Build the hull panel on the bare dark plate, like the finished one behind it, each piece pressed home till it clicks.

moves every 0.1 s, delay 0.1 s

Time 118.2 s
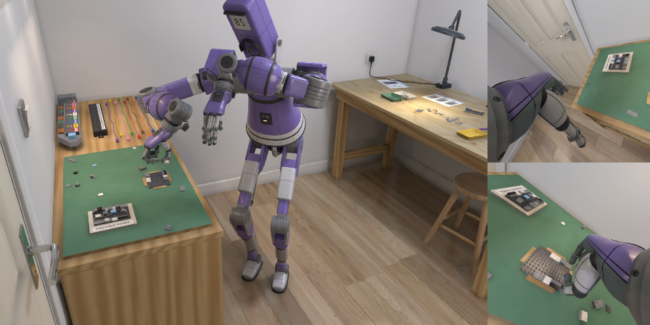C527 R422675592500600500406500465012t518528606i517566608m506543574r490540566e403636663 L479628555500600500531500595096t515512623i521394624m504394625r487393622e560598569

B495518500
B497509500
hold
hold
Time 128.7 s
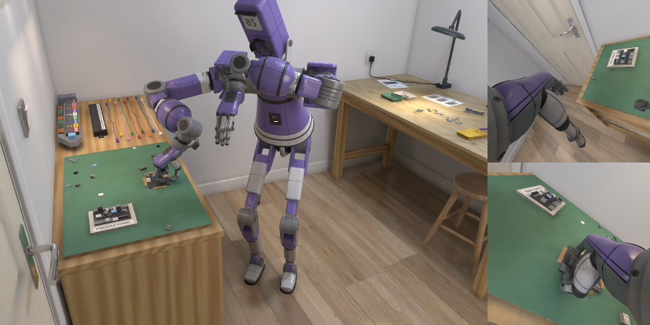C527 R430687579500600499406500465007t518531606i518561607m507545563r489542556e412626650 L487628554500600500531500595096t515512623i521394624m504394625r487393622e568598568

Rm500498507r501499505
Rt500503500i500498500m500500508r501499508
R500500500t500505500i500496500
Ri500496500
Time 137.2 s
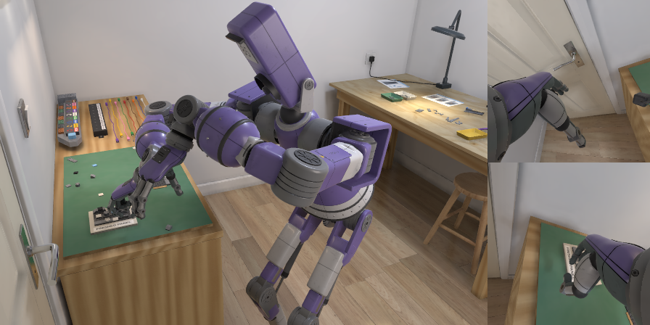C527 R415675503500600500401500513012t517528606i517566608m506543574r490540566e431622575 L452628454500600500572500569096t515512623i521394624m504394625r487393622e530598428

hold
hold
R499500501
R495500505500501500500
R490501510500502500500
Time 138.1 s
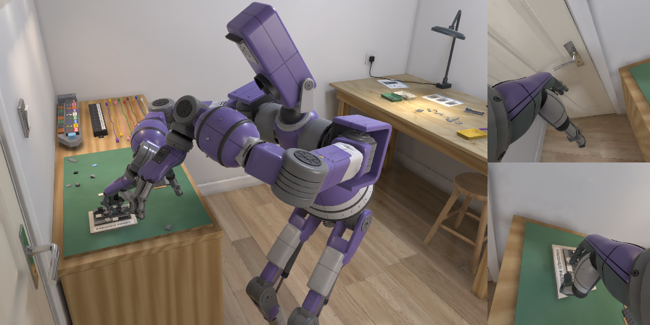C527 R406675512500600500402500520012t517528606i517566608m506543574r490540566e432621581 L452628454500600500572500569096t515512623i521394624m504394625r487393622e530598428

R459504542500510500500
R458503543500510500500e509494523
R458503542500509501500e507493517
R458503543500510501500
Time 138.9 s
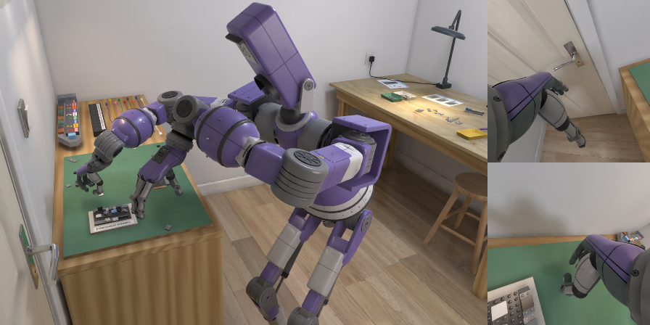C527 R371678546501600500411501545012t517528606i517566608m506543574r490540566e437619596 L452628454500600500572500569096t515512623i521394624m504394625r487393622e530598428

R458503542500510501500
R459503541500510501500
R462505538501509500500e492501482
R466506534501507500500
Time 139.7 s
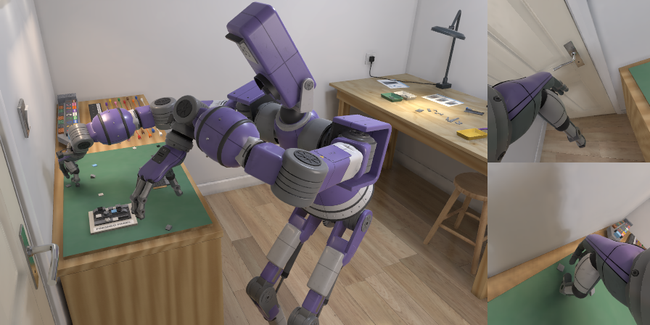C527 R344682573501600499423501563012t517528606i517566608m506543574r490540566e433622585 L452628454500600500572500569096t515512623i521394624m504394625r487393622e530598428

hold
R500501500
hold
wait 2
R495505498
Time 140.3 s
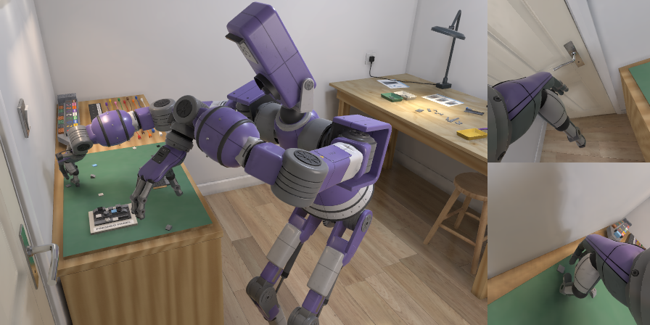C527 R343683574500600500423500564012t517528606i517566608m506543574r490540566e433623584 L452628454500600500572500569096t515512623i521394624m504394625r487393622e530598428

R491510497
R492512497
R497510499
R500507500
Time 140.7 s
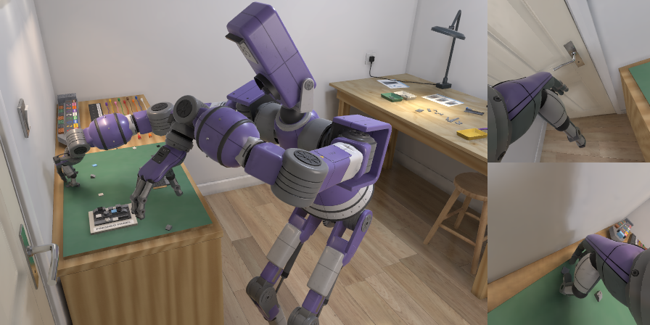C527 R341687573500600500423500564012t517528606i517566608m506543574r490540566e432625578 L452628454500600500572500569096t515512623i521394624m504394625r487393622e530598428

R500505500
hold
hold
Rt500503500i500498500
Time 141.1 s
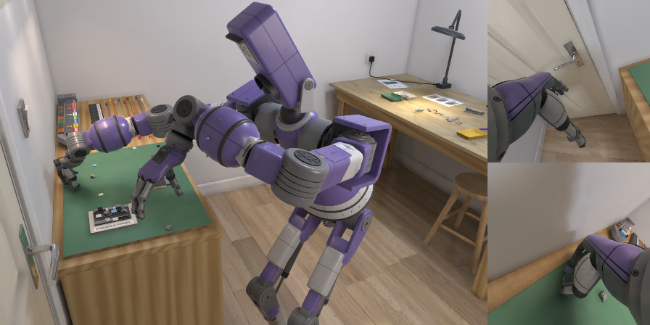C527 R341689573500600500423500564012t517528606i517566607m506543574r490540566e432626578 L452628454500600500572500569096t515512623i521394624m504394625r487393622e530598428

Rt500505500i500496500
Ri500496500
Ri500496501
Ri500496500
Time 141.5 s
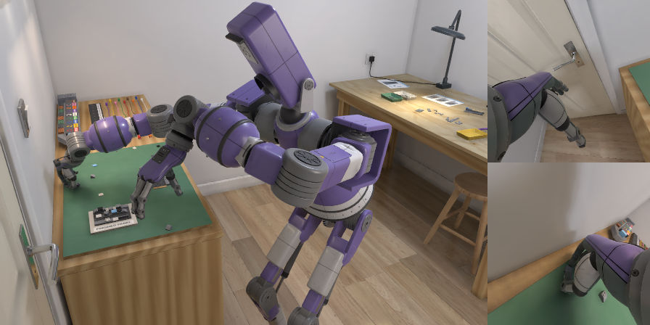C527 R341689573500600500423500564006t518532606i518562607m506543574r490540566e432626578 L452628454500600500572500569096t515512623i521394624m504394625r487393622e530598428

Rt500501500i501495500
Rt500502500i501495500
Rt500500499i500499499
Rt500502498i500497498m500500498r500500499
Rt501504497i501496497m500500497r500500497
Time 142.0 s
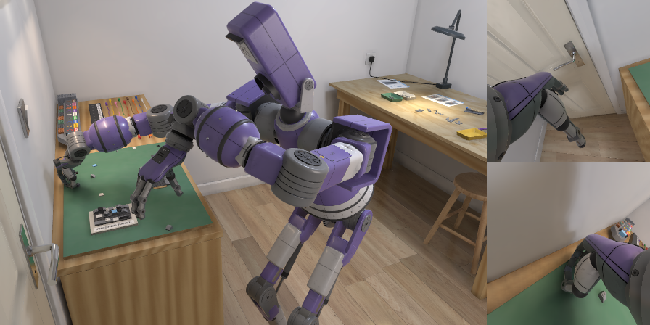C527 R341689573500600500423500564004t517532606i518559608m506543574r490540566e432626578 L452628454500600500572500569096t515512623i521394624m504394625r487393622e530598428

Ri501496498m500500497
Rt500505498i501495498m500500497r500500497
Rm500500497r500500497
R500497500m500500497
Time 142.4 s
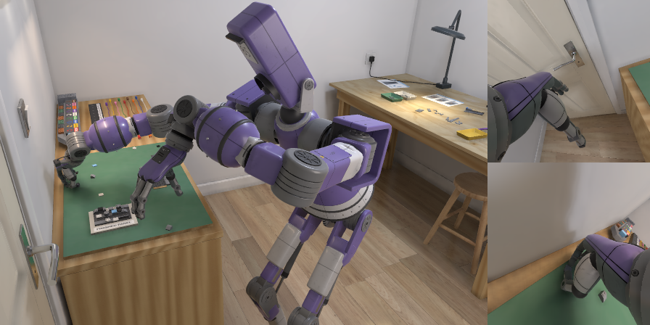C527 R341689573500600500423500564004t518533606i519559608m506543570r490540562e432626578 L452628454500600500572500569096t515512623i521394624m504394625r487393622e530598428

R500492500m500500497r500500497
R500485500
R500481500m500500497r500501497
R500487500
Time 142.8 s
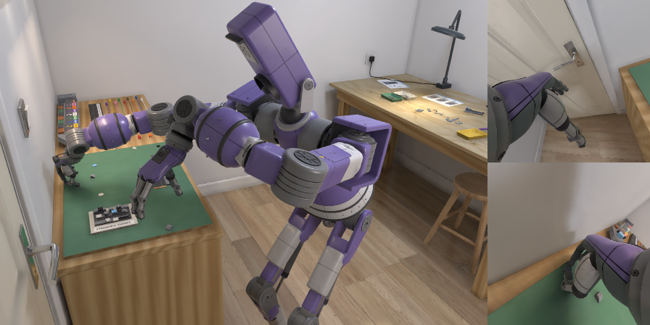C527 R341684573500600500423500564004t518533606i519559608m506544567r490541559e432624579 L452628454500600500572500569096t515512623i521394624m504394625r487393622e530598428

R500495500m500500497
R500500500500499500500m500501498r499501499
hold
hold
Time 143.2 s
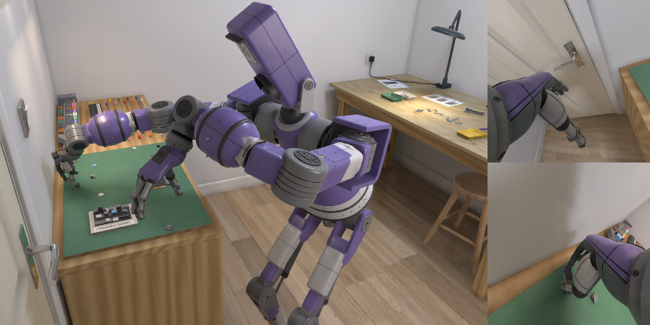C527 R341682573500600500423500563004t518533606i518559608m506544563r490542557e432623580 L452628454500600500572500569096t515512623i521394624m504394625r487393622e530598428

R507500501500497500500
R515500502499494500500
R528500505499488500500
R540500505499483500500
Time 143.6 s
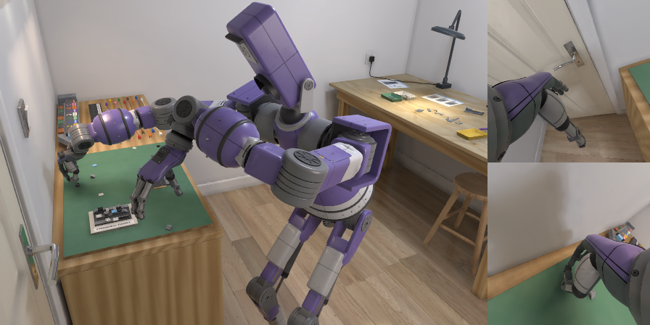C527 R345682573500600500419500559004t518533606i518559608m506544563r489542556e434622586 L452628454500600500572500569096t515512623i521394624m504394625r487393622e530598428

R553501507499478500500
R560501507499475500500
R564500507499474499500
R564500507498473499500e549480546
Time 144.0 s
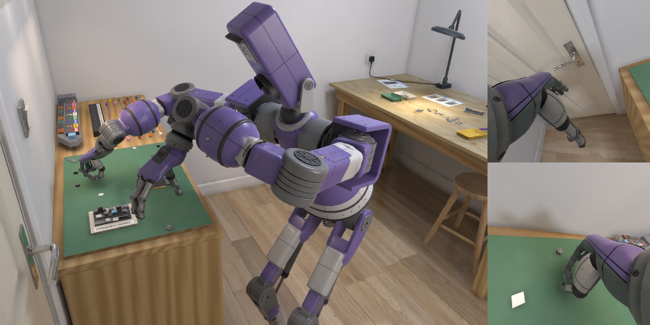C527 R366682576499600499405499530004t518533606i518559608m506544563r489542556e447617611 L452628454500600500572500569096t515512623i521394624m504394625r487393622e530598428

R564501508498473499500e552482540
R564502508498473499500e553482534
R562502507499474499500e550481526
R556503506499476498500e543481518
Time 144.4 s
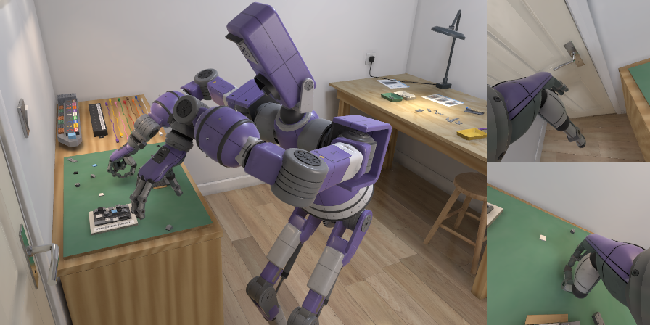C527 R392682580499600497400499493004t518533606i518559608m506544563r489542556e468609628 L452628454500600500572500569096t515512623i521394624m504394625r487393622e530598428

R546504506499480498500
R535505505499485499500
R521505503499491499500
R510505502500495499500
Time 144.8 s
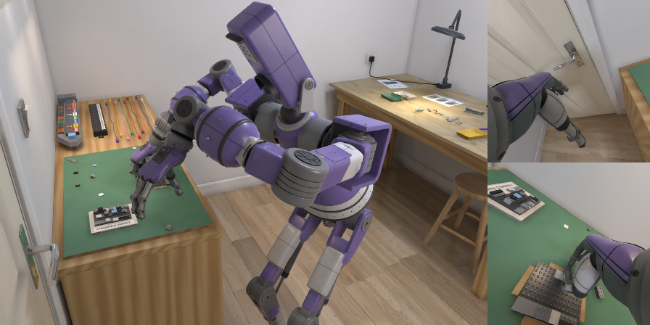C527 R410684582501600497405500468004t518533606i518559608m506544563r489542556e483602634 L452628454500600500572500569096t515512623i521394624m504394625r487393622e530598428

R503503500
hold
hold
hold
hold
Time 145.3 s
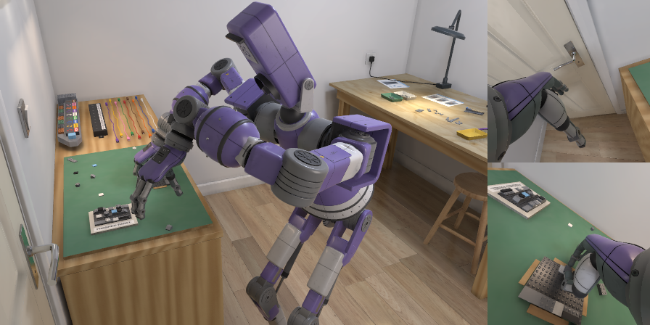C527 R412685582502600497406501465004t518533606i518559608m506544563r489542556e484600634 L452628454500600500572500569096t515512623i521394624m504394625r487393622e530598428

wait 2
R500502500500501501500
R500504500500501502500
R500504500
R500503500
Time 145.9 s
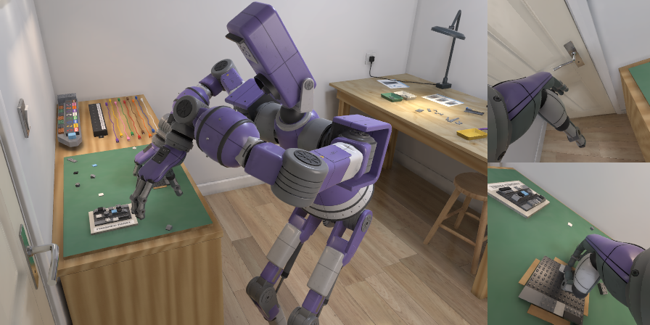C527 R412686582500600497406499466004t518533606i518559608m506544563r489542556e484601634 L452628454500600500572500569096t515512623i521394624m504394625r487393622e530598428

R499502501
hold
R499501500
R499501500
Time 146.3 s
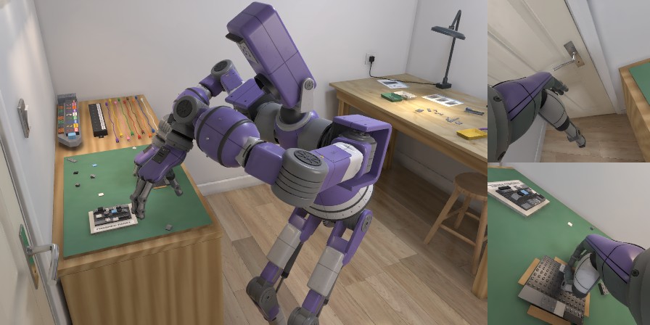C527 R411687582500600497406499466004t518533606i519559608m506544563r489542556e484602634 L452628454500600500572500569096t515512623i521394624m504394625r487393622e530598428

R498501499
hold
hold
hold
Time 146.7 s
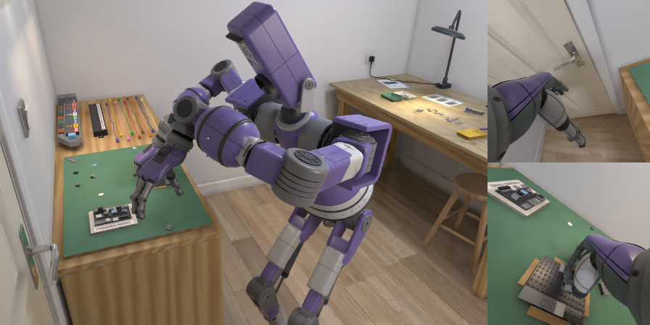C527 R411687582500600497406499466005t518533607i519559608m506544563r489542556e484602634 L452628454500600500572500569096t515512623i521394624m504394625r487393622e530598428

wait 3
Rt501509495i501492496
R499502500m500500501
Rt501503499i501497499m500500501
R499501500t500499500i500501500m500500499
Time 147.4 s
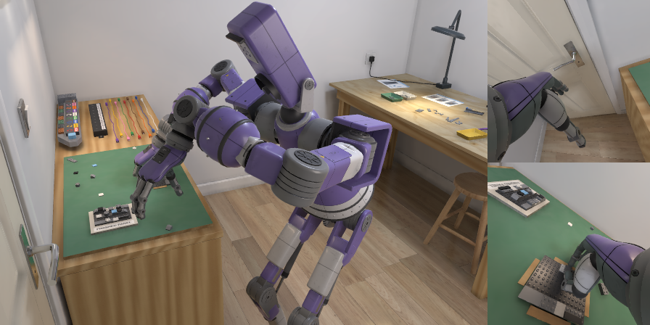C527 R411687582500600497406499466005t518533607i518559608m506544564r489542556e484602634 L452628454500600500572500569096t515512623i521394624m504394625r487393622e530598428

R500498500501501500500t500498500m500500499
R500496499503501500500t500498500i500502500
Rt500506498i500495498m500499510r501498509
Ri501494498m500499509r501498507
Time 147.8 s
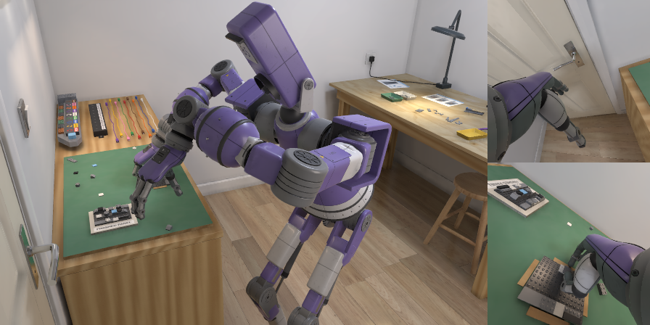C527 R411686582500600499406500467007t518531607i518560608m506544563r490542557e484602634 L452628454500600500572500569096t515512623i521394624m504394625r487393622e530598428

Rt500504500i500496501m500500509r500499508
Rt500502501i500497502
Ri500497501
Rt500502501i501496500
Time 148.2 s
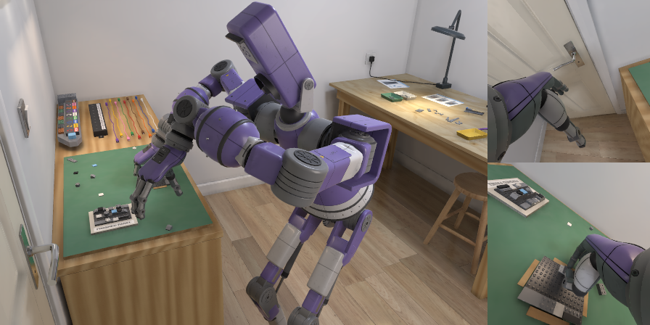C527 R411686582500600500406500467000t518537606i519554608m506543574r490540566e484602634 L452628454500600500572500569096t515512623i521394624m504394625r487393622e530598428

Rt500503500
Rt500504500
R501500501t500505500
R504502503t500504497i500495497m500500499r500500499
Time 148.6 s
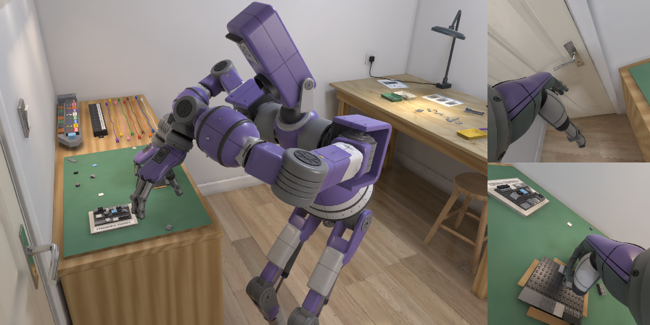C527 R411686582500600500406500467000t518540607i520552608m506544574r490540566e484602634 L452628454500600500572500569096t515512623i521394624m504394625r487393622e530598428

R505505503t500502498i500497498m500500497r500500497
R503510502
R502515502m500500497r500500497
R502518502t501507497i501493497m500500497r500500497
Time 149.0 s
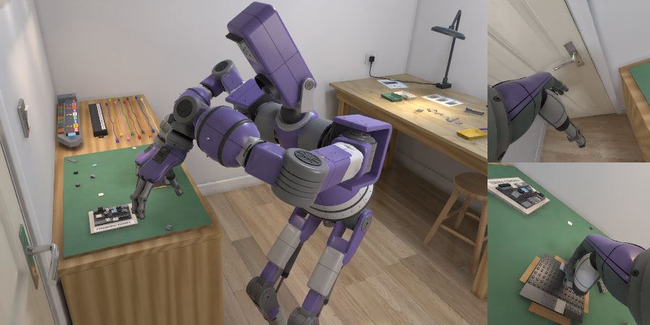C527 R412687583499600499406499467000t517540605i519551606m507544571r490540564e485602635 L452628454500600500572500569096t515512623i521394624m504394625r487393622e530598428

R503520502t502513494i502489495m500500497
R503520502t502515493i502487494m500500497r500500497
Rm500500497
Rm500500497r500501497
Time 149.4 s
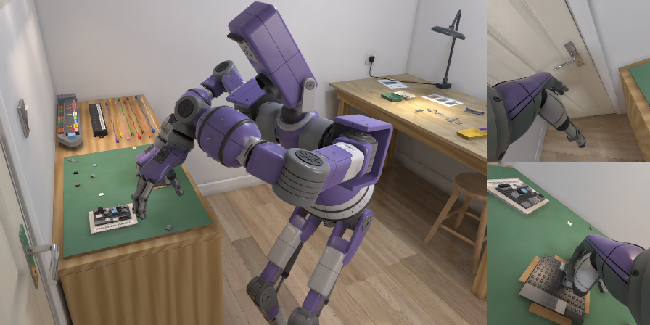C527 R412687583498600498406497467000t518540604i520551604m507544568r490540560e485603635 L452628454500600500572500569096t515512623i521394624m504394625r487393622e530598428

Rm500500497
R503512501t502513495i502488496m500500499r500500499
R503500501t501506499i500496500m500500503r500499503e501498500
R503493501502499498500t500495502i499507502m500500506r500499506
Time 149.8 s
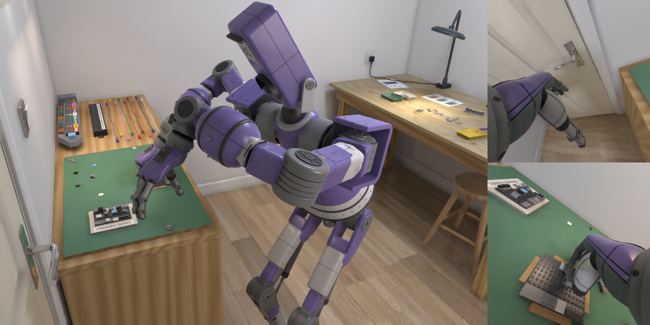C527 R412687583499600498406498467000t518541604i520551605m507544565r490541558e485602635 L452628454500600500572500569096t515512623i521394624m504394625r487393622e530598428

R501491501t500489502i498515502m500500504r500499506
R500488500t500488502r500500505
R500485500t500491502m500500502
R500482500t500496500m499500505
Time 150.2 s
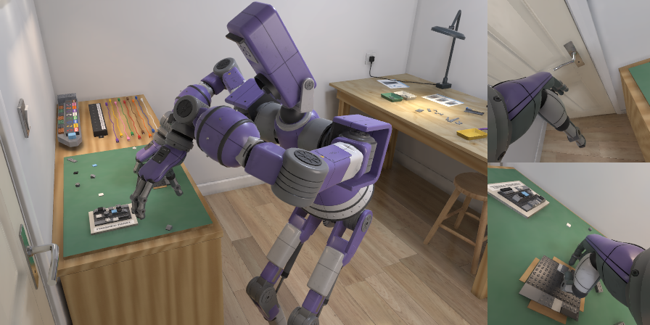C527 R413683583500600500406500466010t518530607i518565608m507544570r490540565e486600635 L452628454500600500572500569096t515512623i521394624m504394625r487393622e530598428

R500482500
R500484500m500500502
R500489500
R500494500
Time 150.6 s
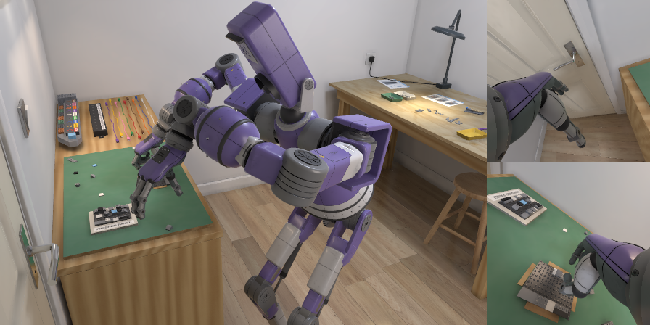C527 R413676583500600500406500466012t518528607i517566608m506544574r490540566e488596634 L452628454500600500572500569096t515512623i521394624m504394625r487393622e530598428

hold
hold
hold
B497499500
B487495500
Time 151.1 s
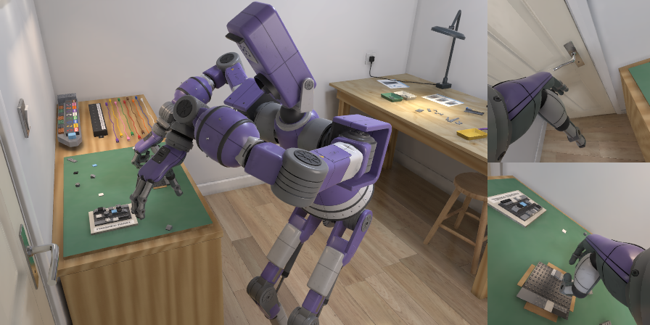C527 R413675583500600500406500466012t518528607i517566608m506544574r490540566e489595634 L452628454500600500572500569096t515512623i521394624m504394625r487393622e530598428

B473491500
B459486500
B448483499
B442481499
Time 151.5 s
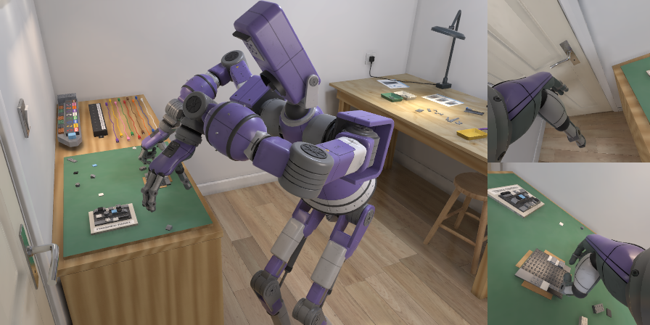C527 R419675594500600500406500466012t518528607i517566608m506544574r490540566e493595643 L458628465500600500572500569096t515512623i521394624m504394625r487393622e535598437

B442481500
B444481500
B452484500
B462487499
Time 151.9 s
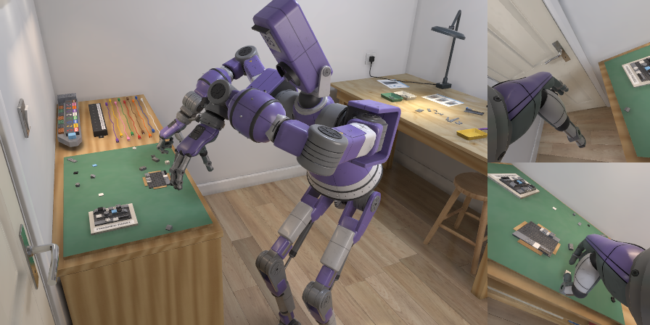C527 R431675617500600500406500466012t518528607i517566608m506544574r490540566e505595665 L469628488500600500572500569096t515512623i521394624m504394625r487393622e546598459

B477492500
hold
hold
R498501498 B500500500
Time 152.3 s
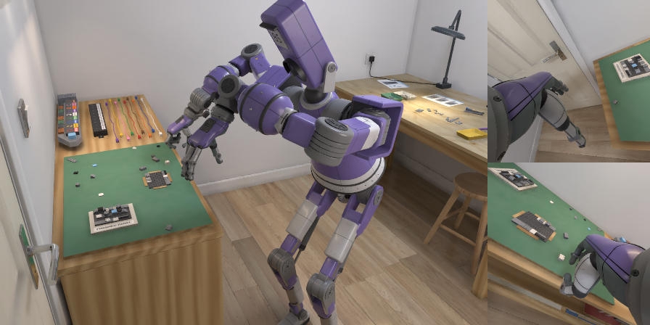C527 R435675625500600499406500466012t518528607i517566608m506544574r490540566e511595676 L474628497500600500572500569096t515512623i521394624m504394625r487393622e552598470

R494501500500497500500
R489502504500494500500
R478505504500488500500
R467507503500484500500e472504492
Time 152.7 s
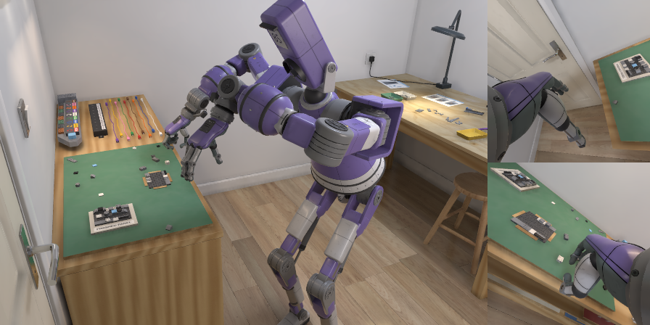C527 R432676626500600500408500461012t518528607i517566608m506544574r490540566e509594675 L474628497500600500572500569096t515512623i521394624m504394625r487393622e552598470

R460508505501481500500e470520494
R457508506501479500500
R461508505500480500500
R467508503500483501500
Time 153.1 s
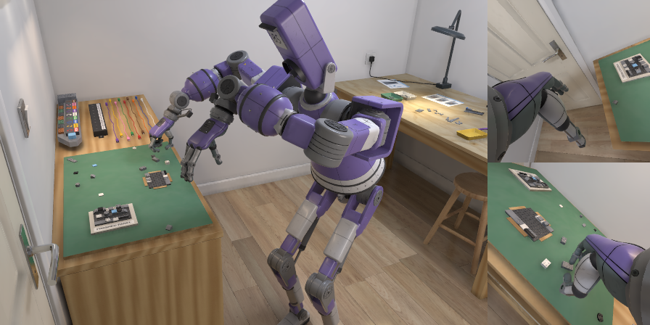C527 R415679627501600500422501437012t518528607i517566608m506544574r490540566e496601672 L474628496500600500572500569096t515512623i521394624m504394625r487393622e552598470

R478507502500488501500
R487505501500493501500
hold
R499501501
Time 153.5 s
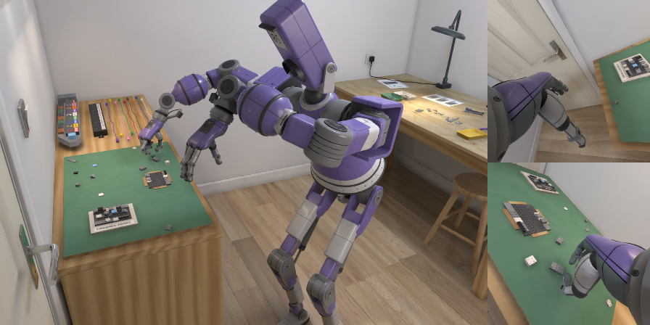C527 R407681628500600500432500426012t518528607i517566608m506544574r490540566e488609669 L474628496500600500572500569096t515512623i521394624m504394625r487393622e552598470

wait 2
R500500500
hold
R500500499
R504504494500499500500
R509509487
